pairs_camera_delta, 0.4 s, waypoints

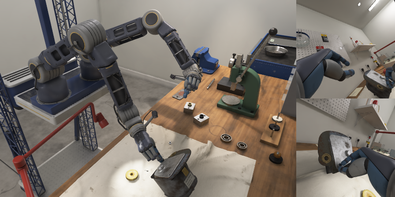R 42 213 822, 62 78 8, -6 15 -99, 0, tips 12 32 103, 14 48 104, 6 37 58, -8 34 52. L 148 -19 905, -33 81 -49, -14 47 87, 6, tips 13 -26 104, 13 -53 105, 5 -36 62, -8 -34 55. Camera 704, -1 -84 -54

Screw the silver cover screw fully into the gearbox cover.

R: position x=+1 y=-1 z=-1 rotation rx=+31.7 ry=+39.0 rz=+3.9 thumb thumb_x=+2 thumb_y=+5 thumb_z=-1 index index_x=+1 index_y=-3 index_z=+0 middle middle_x=+0 middle_y=+0 middle_z=-3 ring ring_x=+0 ring_y=+0 ring_z=-1 | L: position x=+0 y=+0 z=+0 grip=+1 thumb thumb_x=+0 thumb_y=+0 thumb_z=+0 index index_x=+0 index_y=+0 index_z=+0 middle middle_x=+0 middle_y=+0 middle_z=+0 ring ring_x=+0 ring_y=+0 ring_z=+0
